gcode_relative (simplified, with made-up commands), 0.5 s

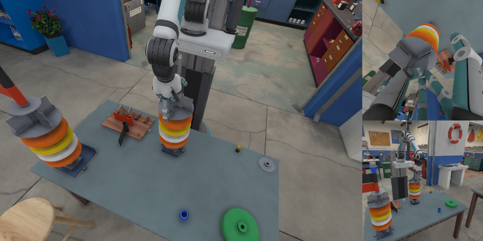R 524 69 463, -36 -5 -93, -5 -100 7, 1, tips 0 -8 147, 90 -29 144, 6 6 149, -6 7 147, -89 -29 145. Base. Camera 1009 274 913, -65 -19 -74, -37 93 8

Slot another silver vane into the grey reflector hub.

G91 G1 X-4.2 Y1.7 Z-12.8 A-0.6 B0.1 C-0.3 S0.0
